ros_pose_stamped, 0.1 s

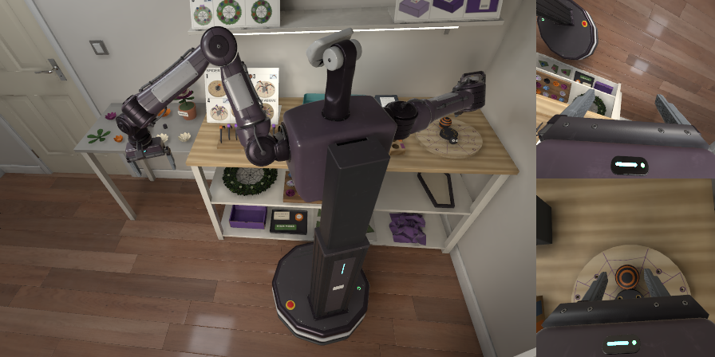R 429 -779 93, 42 -12 -90, -29 -96 0, 66. L 192 587 320, 0 0 -100, 0 100 0, 110. Base. Camera -606 296 1031, 67 -8 -74, -20 -98 -7
right_pose: {position: {x: 0.4289, y: -0.7792, z: 0.0926}, orientation: {x: 0.964, y: -0.144, z: 0.221, w: 0.031}}
right_gripper: {position: 0.0657}
left_pose: {position: {x: 0.1920, y: 0.5867, z: 0.3197}, orientation: {x: 0.000, y: -1.000, z: 0.000, w: 0.001}}
left_gripper: {position: 0.1100}
base: {forward: 0.0000, left: 0.0000, turn_left: 0.000}

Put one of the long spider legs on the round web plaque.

right_pose: {position: {x: 0.4408, y: -0.7559, z: 0.1302}, orientation: {x: 0.965, y: -0.149, z: 0.215, w: 0.029}}
right_gripper: {position: 0.0257}
left_pose: {position: {x: 0.1920, y: 0.5868, z: 0.3196}, orientation: {x: 0.000, y: -1.000, z: 0.001, w: 0.001}}
base: {forward: -0.0001, left: 0.0000, turn_left: 0.000}
